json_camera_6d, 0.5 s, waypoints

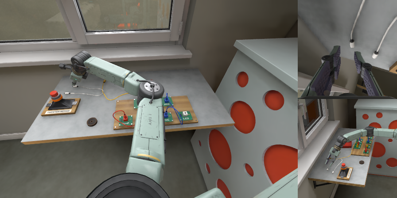R -450 -111 760, -59 26 76, -9 92 -39, 30. Camera 528, 0 -70 -72
{"arm": {"position": [-0.450, -0.111, 0.760], "rotation": [0.801, 0.296, 0.520, -0.088, 0.918, -0.387], "gripper": 0.030}}

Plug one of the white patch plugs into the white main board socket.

{"arm": {"position": [-0.457, -0.096, 0.778], "rotation": [0.782, 0.230, 0.580, 0.024, 0.918, -0.396], "gripper": 0.022}}
